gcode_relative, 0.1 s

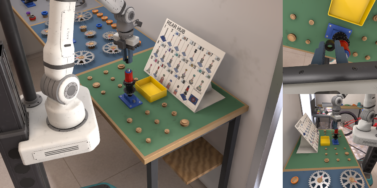R 367 237 199, 1 0 -100, 64 -77 0, 20. Camera 106 -1068 1023, 19 77 -61, 97 -26 -3

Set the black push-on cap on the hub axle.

G91 G1 X-2.7 Y-14.2 Z1.5 A0.0 B0.1 C-2.2 S14.0
